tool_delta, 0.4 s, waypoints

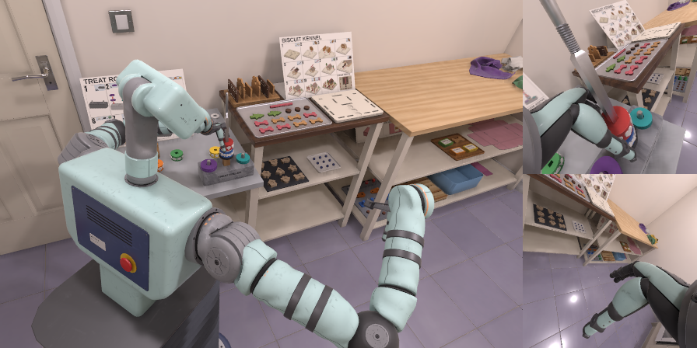R 396 675 600, 0 100 0, 53 0 85, 81, tips 13 -10 103, 18 89 104, 3 90 105. L -76 783 1075, 42 91 -3, -7 0 -100, 59, tips 13 9 104, 12 -89 104, 6 -37 61. Base. Camera 942, 5 65 75, 100 -8 0

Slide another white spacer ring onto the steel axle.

R501500500500500500500t500500500i500500500 L490499489501501500487t500489496i500510498m500500500 B500500500
